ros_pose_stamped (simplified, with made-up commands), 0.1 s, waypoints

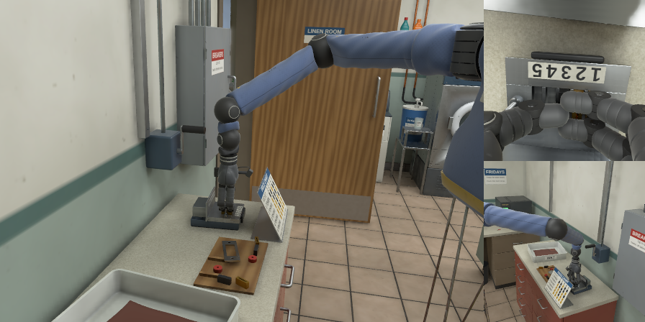R 692 -559 56, -1 -6 -100, 14 99 -6, 0, tips 0 -7 156, 15 5 157, -15 4 157. Camera 676 745 650, -2 -95 -30, -100 1 3
pose: {position: {x: 0.6925, y: -0.5585, z: 0.0556}, orientation: {x: -0.069, y: -0.997, z: 0.031, w: 0.001}}
gripper: {position: 0.0000}
thumb: {thumb_x: 0.0000, thumb_y: -0.0071, thumb_z: 0.1562}
index: {index_x: 0.0152, index_y: 0.0052, index_z: 0.1571}
middle: {middle_x: -0.0152, middle_y: 0.0044, middle_z: 0.1573}

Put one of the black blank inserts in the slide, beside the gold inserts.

pose: {position: {x: 0.6914, y: -0.5605, z: 0.0534}, orientation: {x: -0.069, y: -0.997, z: 0.026, w: -0.002}}
thumb: {thumb_x: 0.0000, thumb_y: -0.0048, thumb_z: 0.1555}
index: {index_x: 0.0152, index_y: 0.0033, index_z: 0.1575}
middle: {middle_x: -0.0152, middle_y: 0.0023, middle_z: 0.1574}
